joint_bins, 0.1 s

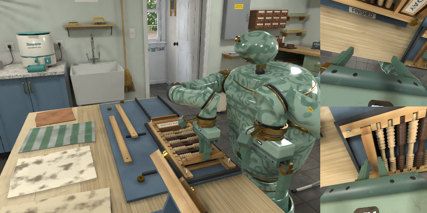R joints 101 -7 -78 88 -138 128 49, 416 106 944, 0 0 -100, 0 -100 0, 23. L joints 126 76 -87 115 163 -143 98, 415 378 1040, 0 -1 -100, 0 -100 1, 110. Torso joints 221. Base. Camera 803 748 1420, -30 -88 -37, -94 33 -1

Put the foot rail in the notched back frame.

128 128 128 128 128 128 128 30 128 128 128 128 128 128 128 255 128 128 128 128
